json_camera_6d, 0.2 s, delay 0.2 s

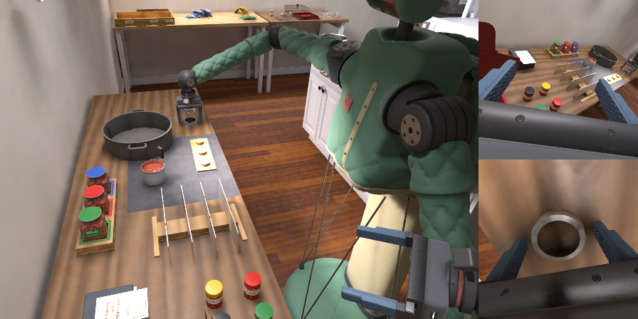R -244 -197 1664, -2 83 55, -97 12 -21, 92. L 188 161 530, -88 -11 46, 43 -61 67, 110. Base. Camera 784, 2 -83 -56
{"right": {"position": [-0.244, -0.197, 1.664], "rotation": [0.239, 0.541, -0.806, -0.971, 0.118, -0.208], "gripper": 0.092}, "left": {"position": [0.188, 0.161, 0.530], "rotation": [-0.205, -0.787, -0.582, 0.427, -0.607, 0.670], "gripper": 0.110}, "base": [0.000, 0.000, 0.000]}

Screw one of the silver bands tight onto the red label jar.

{"right": {"position": [-0.244, -0.197, 1.664], "rotation": [0.239, 0.541, -0.806, -0.971, 0.111, -0.212], "gripper": 0.055}, "left": {"position": [0.189, 0.161, 0.530], "rotation": [-0.203, -0.787, -0.583, 0.428, -0.607, 0.670], "gripper": 0.110}, "base": [0.000, 0.000, 0.000]}
